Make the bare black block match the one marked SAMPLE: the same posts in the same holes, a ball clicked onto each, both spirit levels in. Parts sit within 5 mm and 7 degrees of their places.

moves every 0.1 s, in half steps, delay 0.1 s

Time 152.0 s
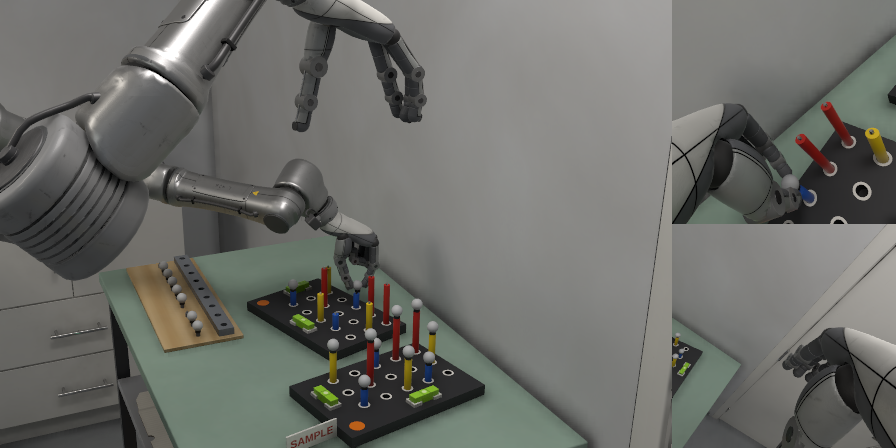C521 R504558483500600500592500539104t509490633i525612635m507613635r489613631e445558414 L510680641501600500404501472005t516463634i517434635m507452568r489453560e397626648

L495506501
L495498501
L496490502
L497482501
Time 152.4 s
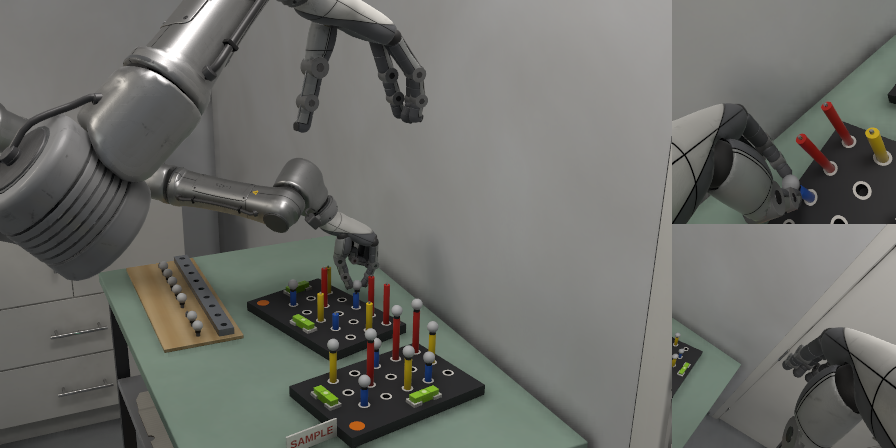C521 R504558484500600500592500539104t509490633i525612635m507613635r489613631e445558414 L510680642500600500404500472005t516464634i517434635m507452568r489453560e397626648

hold
L496490500
hold
hold
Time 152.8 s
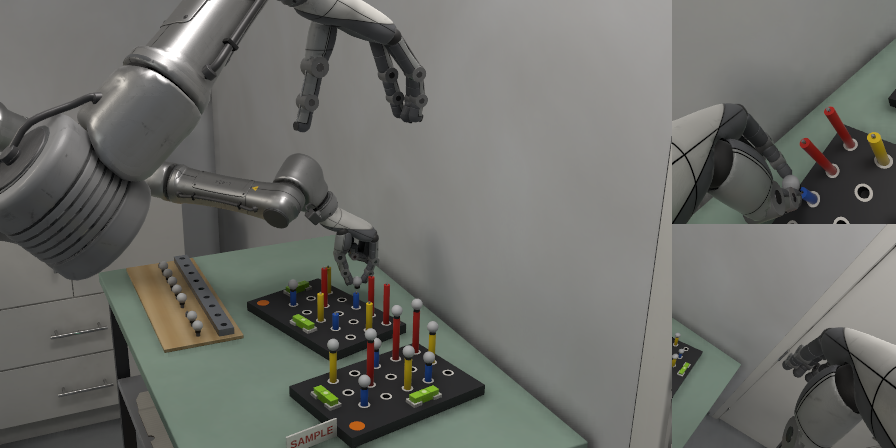C521 R504558483500600500592500539104t509490633i525612635m507613635r489613631e445557414 L510677641500600500404500472005t516463634i517434635m507452568r489453560e397625649

L497506501
L497512501
L497514501
L497508501
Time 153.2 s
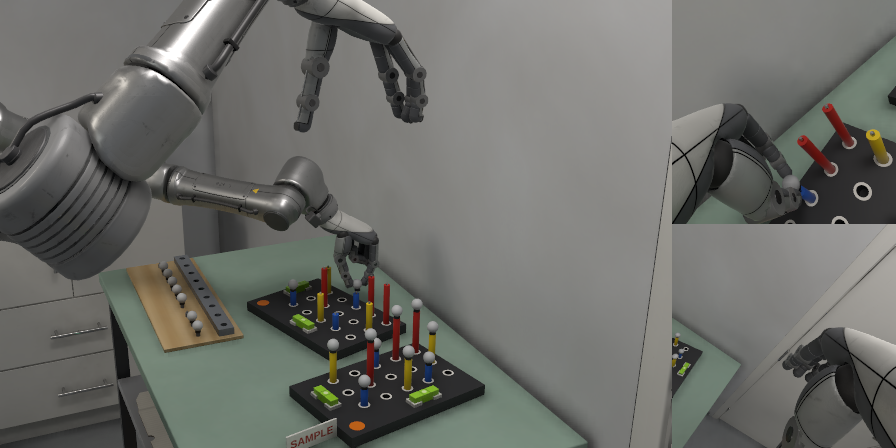C521 R504558483500600500592500539104t509490633i525612635m507613635r489613631e445558414 L510679641500600500404500472005t516463634i517434635m507452568r489453560e397626649

L496506500
L496510500
L497512501
hold
